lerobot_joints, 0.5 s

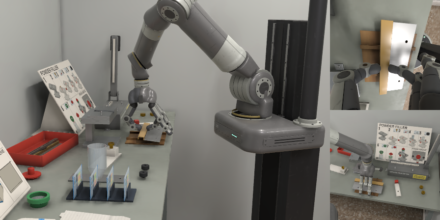R joints -10 44 -70 122 32 65 95, 347 -316 36, -6 3 -100, -92 38 7, 17, tips 0 -23 157, 30 100 174, 0 18 160, -30 102 174. Torso joints 690. Base. Camera 819 1273 493, -32 -92 -22, -94 33 2
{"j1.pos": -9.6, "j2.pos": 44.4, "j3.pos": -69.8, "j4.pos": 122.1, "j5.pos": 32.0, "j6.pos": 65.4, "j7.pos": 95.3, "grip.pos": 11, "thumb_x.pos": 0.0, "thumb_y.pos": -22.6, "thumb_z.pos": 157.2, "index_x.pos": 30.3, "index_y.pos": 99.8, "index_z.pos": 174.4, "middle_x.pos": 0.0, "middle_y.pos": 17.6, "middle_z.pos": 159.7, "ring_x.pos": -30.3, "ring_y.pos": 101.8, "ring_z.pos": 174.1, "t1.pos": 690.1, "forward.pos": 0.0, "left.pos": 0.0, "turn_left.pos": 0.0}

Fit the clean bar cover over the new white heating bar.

{"j1.pos": -10.6, "j2.pos": 40.9, "j3.pos": -75.2, "j4.pos": 118.3, "j5.pos": 23.5, "j6.pos": 72.1, "j7.pos": 96.7, "grip.pos": 1, "thumb_x.pos": 0.0, "thumb_y.pos": -15.9, "thumb_z.pos": 154.3, "index_x.pos": 30.3, "index_y.pos": 94.5, "index_z.pos": 176.1, "middle_x.pos": 0.0, "middle_y.pos": 5.9, "middle_z.pos": 154.1, "ring_x.pos": -30.3, "ring_y.pos": 108.1, "ring_z.pos": 169.8, "t1.pos": 690.2, "forward.pos": -0.1, "left.pos": 0.0, "turn_left.pos": 0.0}
